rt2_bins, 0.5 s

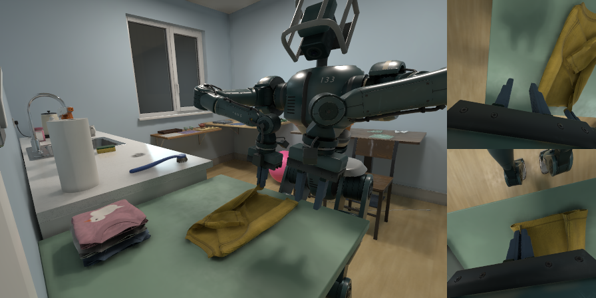R 326 -61 891, 0 -15 -99, -1 99 -15, 2. L 444 161 945, 0 -14 -99, 1 -99 14, 34. Base. Camera 897 369 1182, -66 -71 -23, -72 69 -5

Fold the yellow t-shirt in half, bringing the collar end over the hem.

0 127 141 121 78 128 128 255 128 128 128 128 128 128 175 128 128 128
